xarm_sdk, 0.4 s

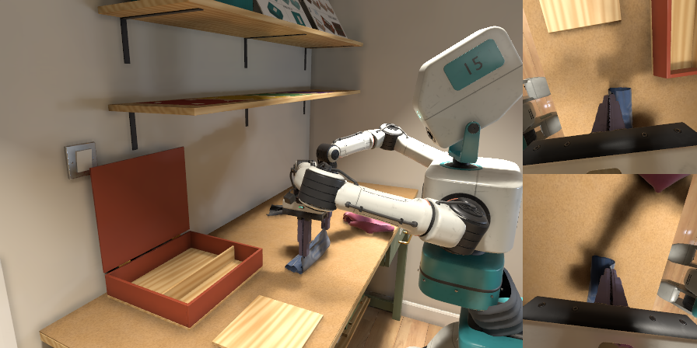R 466 -65 95, 0 0 -100, -100 -1 0, 2. L 462 124 77, 0 0 -100, 100 2 0, 2. Base. Camera 30 1109 596, 49 -83 -25, -86 -51 -1
right.set_servo_cartesian([465.8, -65.2, 95.0, 179.7, -0.1, -89.2])
right.set_gripper_position(13)
left.set_servo_cartesian([462.3, 124.3, 76.8, -179.8, 0.1, 90.9])
left.set_gripper_position(16)
base.move(0.0, 0.0, 0.0)

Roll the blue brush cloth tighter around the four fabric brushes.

right.set_servo_cartesian([486.3, -65.1, 97.8, 179.9, -0.2, -89.3])
right.set_gripper_position(23)
left.set_servo_cartesian([477.6, 124.4, 79.0, -179.8, 0.0, 90.9])
left.set_gripper_position(24)
